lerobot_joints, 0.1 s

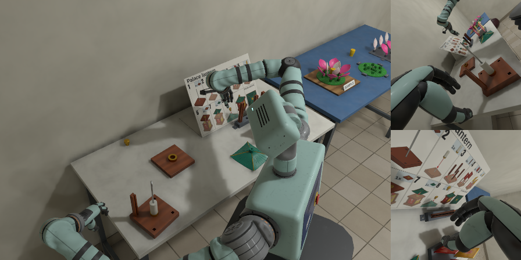R joints 108 95 -102 111 126 -133 155, 415 -470 214, -29 -5 -95, 19 -98 -1, 30, tips 13 18 104, 18 61 105, 4 60 105. L joints 51 46 -1 71 144 -125 -22, 544 282 179, 2 -34 -94, -6 94 -34, 40, tips 13 -13 104, 18 -65 105, 4 -66 105. Torso joints 219. Base. Camera -27 749 1167, 34 -68 -66, -89 -46 2
{"right_j1.pos": 108.1, "right_j2.pos": 94.7, "right_j3.pos": -102.2, "right_j4.pos": 110.9, "right_j5.pos": 125.8, "right_j6.pos": -133.4, "right_j7.pos": 155.4, "right_grip.pos": 37, "right_thumb_x.pos": 12.6, "right_thumb_y.pos": 18.0, "right_thumb_z.pos": 104.2, "right_index_x.pos": 17.9, "right_index_y.pos": 60.6, "right_index_z.pos": 105.3, "right_middle_x.pos": 3.6, "right_middle_y.pos": 60.3, "right_middle_z.pos": 104.7, "left_j1.pos": 50.7, "left_j2.pos": 46.1, "left_j3.pos": -0.5, "left_j4.pos": 71.1, "left_j5.pos": 144.2, "left_j6.pos": -124.6, "left_j7.pos": -22.2, "left_grip.pos": 49, "left_thumb_x.pos": 12.7, "left_thumb_y.pos": -13.2, "left_thumb_z.pos": 104.4, "left_index_x.pos": 17.7, "left_index_y.pos": -65.5, "left_index_z.pos": 105.3, "left_middle_x.pos": 3.5, "left_middle_y.pos": -65.5, "left_middle_z.pos": 105.3, "t1.pos": 219.3, "forward.pos": 0.0, "left.pos": 0.0, "turn_left.pos": 0.0}

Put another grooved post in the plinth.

{"right_j1.pos": 106.3, "right_j2.pos": 94.5, "right_j3.pos": -105.7, "right_j4.pos": 98.5, "right_j5.pos": 130.4, "right_j6.pos": -136.1, "right_j7.pos": 157.5, "right_grip.pos": 37, "right_thumb_x.pos": 12.7, "right_thumb_y.pos": 17.8, "right_thumb_z.pos": 104.2, "right_index_x.pos": 17.9, "right_index_y.pos": 60.1, "right_index_z.pos": 105.2, "right_middle_x.pos": 3.6, "right_middle_y.pos": 60.3, "right_middle_z.pos": 104.7, "left_j1.pos": 50.7, "left_j2.pos": 46.1, "left_j3.pos": -0.5, "left_j4.pos": 71.1, "left_j5.pos": 144.2, "left_j6.pos": -124.6, "left_j7.pos": -22.1, "left_grip.pos": 49, "left_thumb_x.pos": 12.9, "left_thumb_y.pos": -13.4, "left_thumb_z.pos": 104.4, "left_index_x.pos": 17.7, "left_index_y.pos": -65.8, "left_index_z.pos": 104.6, "left_middle_x.pos": 3.5, "left_middle_y.pos": -65.4, "left_middle_z.pos": 105.4, "t1.pos": 219.3, "forward.pos": 0.0, "left.pos": 0.1, "turn_left.pos": 0.0}
